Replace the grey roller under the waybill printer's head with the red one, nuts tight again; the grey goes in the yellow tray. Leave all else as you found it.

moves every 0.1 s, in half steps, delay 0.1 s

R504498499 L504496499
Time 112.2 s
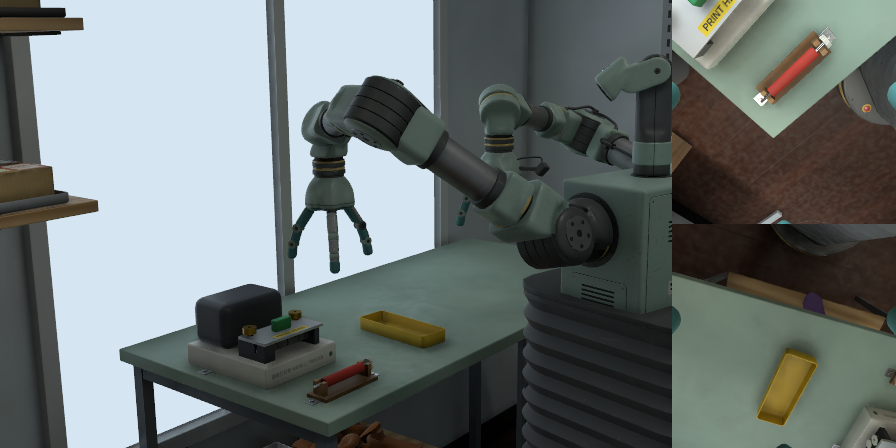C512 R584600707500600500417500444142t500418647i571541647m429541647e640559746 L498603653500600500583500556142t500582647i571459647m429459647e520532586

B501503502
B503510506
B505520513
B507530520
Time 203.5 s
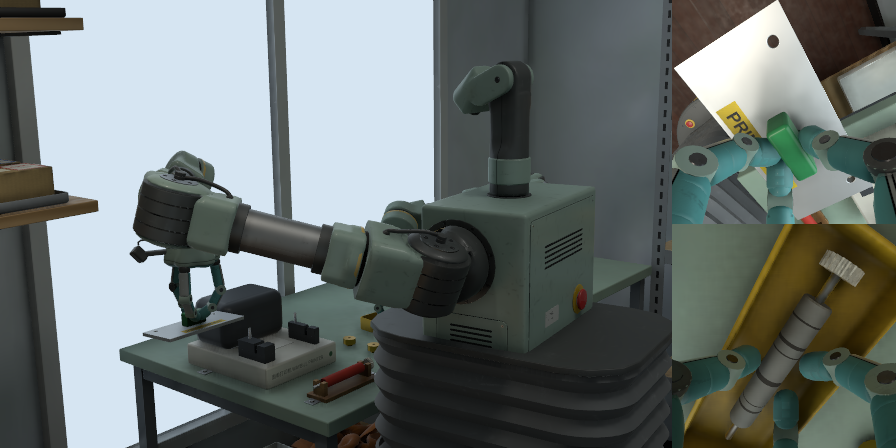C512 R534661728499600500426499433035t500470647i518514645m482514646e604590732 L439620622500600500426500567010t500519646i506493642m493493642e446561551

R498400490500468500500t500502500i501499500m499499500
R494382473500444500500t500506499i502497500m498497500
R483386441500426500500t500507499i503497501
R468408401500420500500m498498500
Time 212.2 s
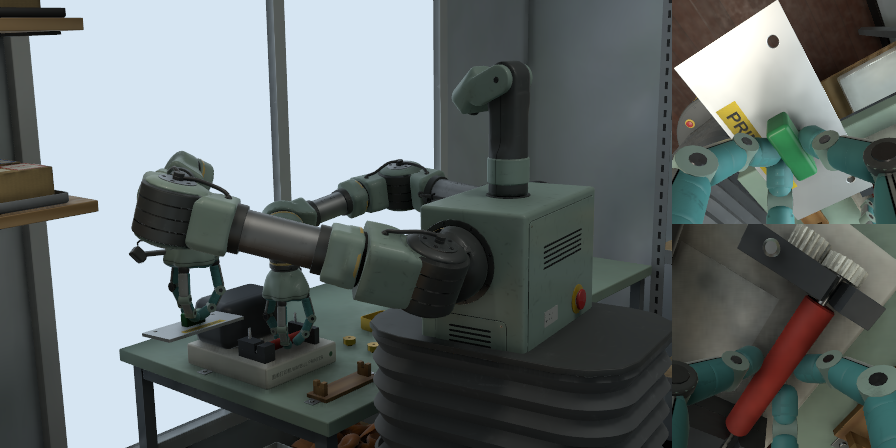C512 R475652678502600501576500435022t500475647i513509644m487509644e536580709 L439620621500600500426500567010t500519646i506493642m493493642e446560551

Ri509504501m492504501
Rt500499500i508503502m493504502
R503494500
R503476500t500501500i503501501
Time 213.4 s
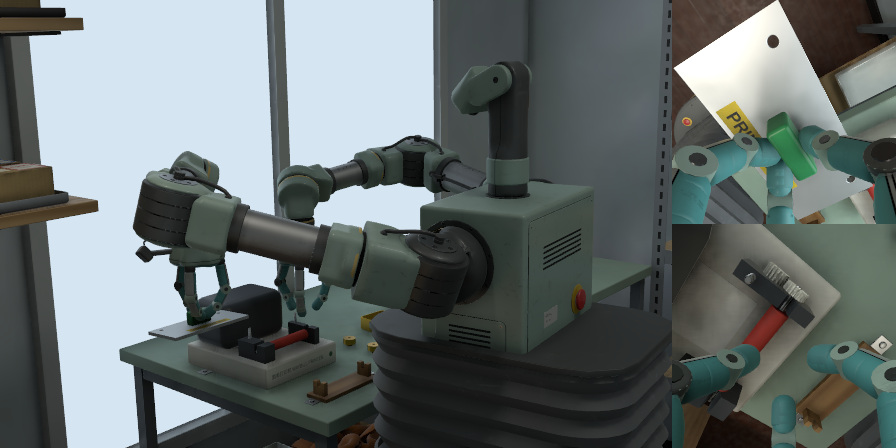C512 R487634685501600501586500448038t500473646i523513646m477513646e552567718 L443621629500600501426499567010t500519646i506493642m493493642e446561560

R636498580500470500500 L583514635503500503500
R631516576500468500500 L586516637
R622538570499466501500 L586516637504500501500
R596570555497464500500 L586518637506500503500
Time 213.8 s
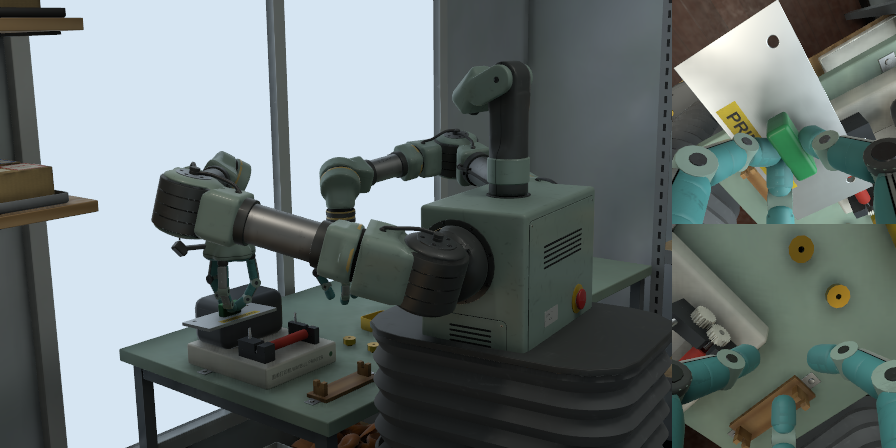C512 R508635698500600501593500463038t500473646i523513646m477513646e574567727 L455624650499600502426498567010t500519646i506493642m493493642e450563582

R567594536499466499500 L585520636
R536594517499474499500 L580528629
R517578505500482500500 L569538614503500503500
R506548500 L549548580e547550585
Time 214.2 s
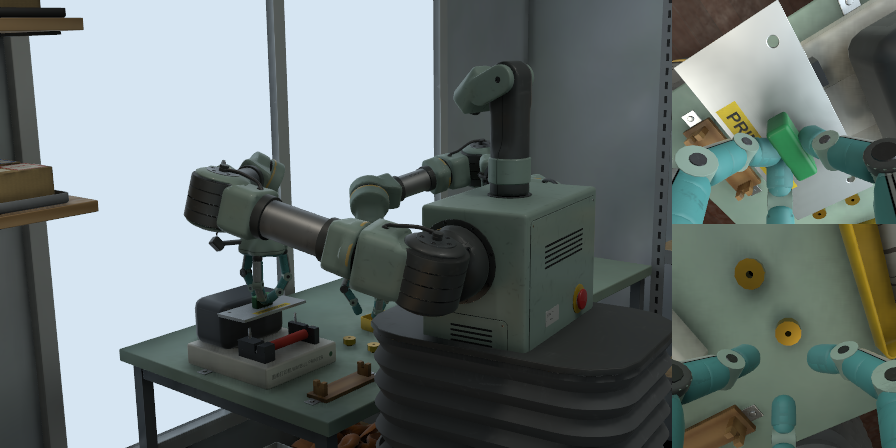C512 R518648704500600500598500480038t500473646i523513646m477513646e582575731 L468628672498600503426496567010t500519646i506493642m493493642e459566602

R503522497500494500500 L531550544e527548551
R501506496 L515538516
L506520503503500500500
hold
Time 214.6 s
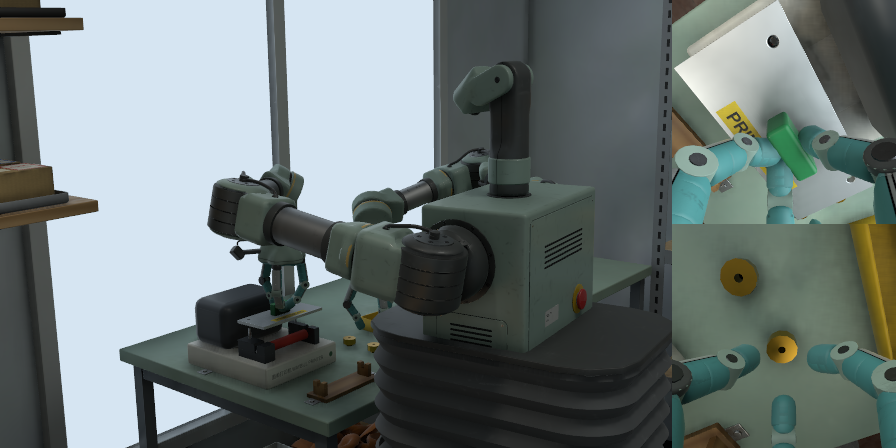C512 R519653704500600499599500483038t500473646i523513646m477513646e582577731 L472635680497600504426495567010t500519646i506493642m493493642e462571608

hold
hold
hold
hold
hold
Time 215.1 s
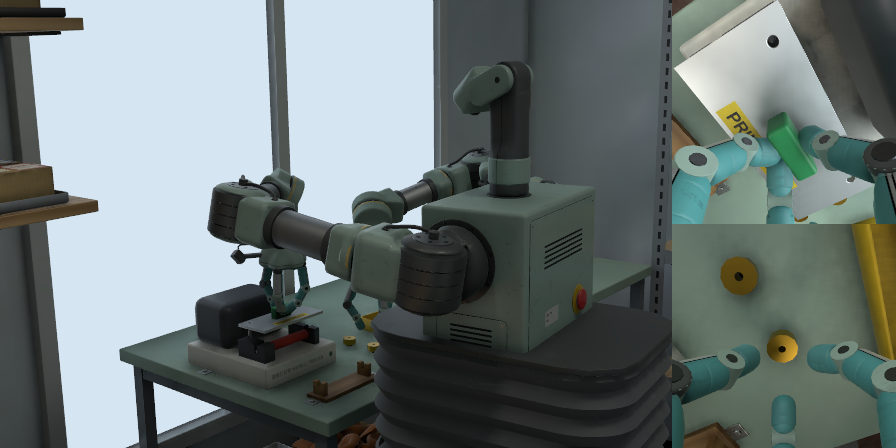C512 R519653704500600499599500483038t500473646i523513646m477513646e582577731 L472636680497600504426495567010t500519646i506493642m493493642e462573608

R497496494 L500496494
L498496493
hold
hold
hold
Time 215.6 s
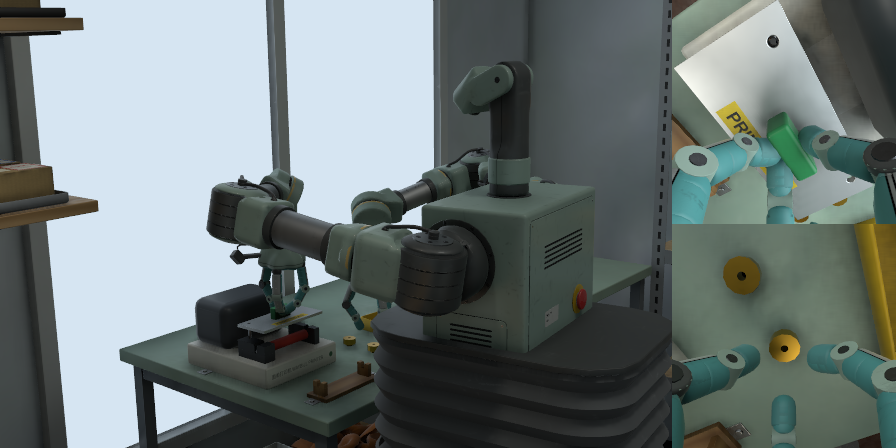C512 R518653704500600499599500483038t500473646i523513646m477513646e581577731 L472636680497600505426495567010t500519646i506493642m493493642e462573608

R501496496
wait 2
L501502499
L501508499501498501500
L501512499
L501514496
